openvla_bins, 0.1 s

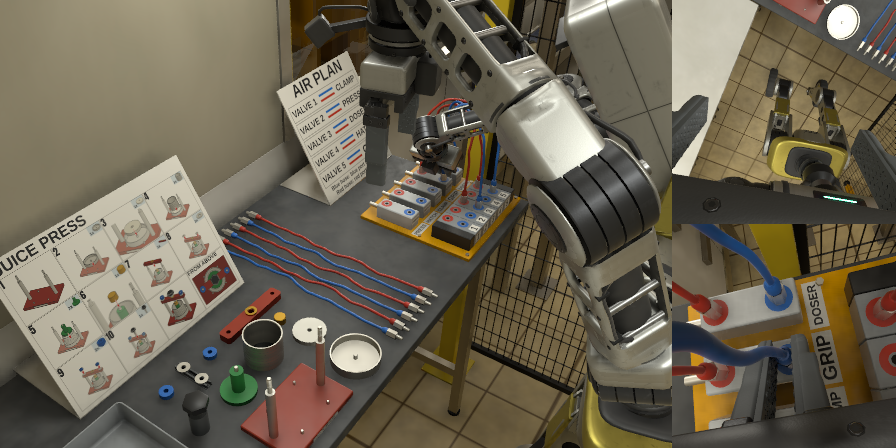R 264 -133 1636, 34 30 89, 82 36 -44, 13. L 64 -88 765, 0 80 60, 35 -56 75, 110. Base. Camera 952, 0 -80 -60

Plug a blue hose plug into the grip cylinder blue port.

128 127 127 128 129 127 53 128 128 128 128 128 128 255 128 128 128
